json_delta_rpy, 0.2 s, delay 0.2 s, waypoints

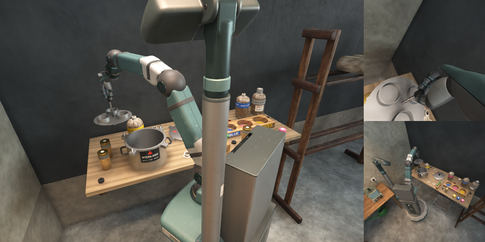R 696 -29 394, 0 1 -100, 100 -8 0, 10, tips 15 34 124, 24 60 125, 6 59 125. Base. Camera -246 491 762, 58 -67 -46, -77 -64 -4

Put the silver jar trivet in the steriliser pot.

{"arm": {"position": {"x": -84.8, "y": -50.9, "z": -1.5}, "rotation": {"roll": -3.7, "pitch": 0.4, "yaw": -0.3}, "grip": 0.00, "thumb": {"thumb_x": 2.9, "thumb_y": 24.3, "thumb_z": -9.5}, "index": {"index_x": -3.0, "index_y": -15.2, "index_z": -5.7}, "middle": {"middle_x": 0.4, "middle_y": -9.6, "middle_z": -4.2}}, "base": {"forward": 0.1, "left": 0.0, "turn_left": 0.0}}
